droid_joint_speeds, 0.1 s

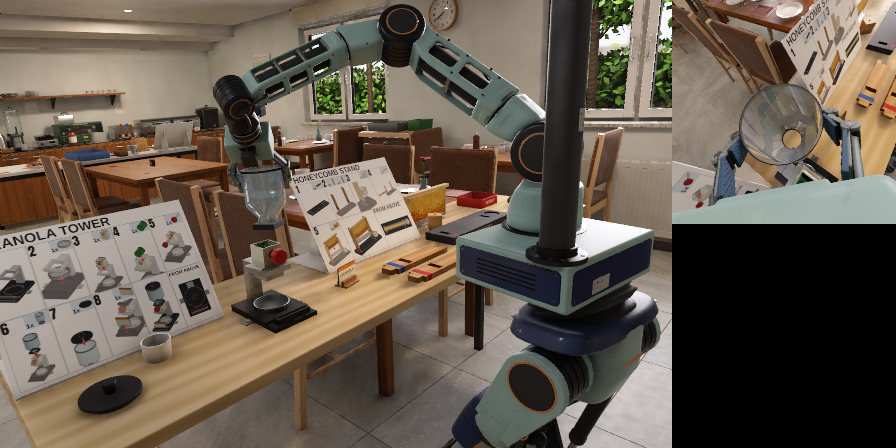R joints -20 48 49 79 102 -87 -65, 568 318 289, 55 -41 -72, -57 -82 3, 99. Torso joints 371. Base. Camera -481 808 490, 81 -53 -26, -56 -82 -6

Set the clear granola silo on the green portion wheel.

[0.14, -0.27, 0.36, 0.41, -0.02, 0.19, -0.33, 0.39, -0.003, 0.000, 0.000, 0.00]
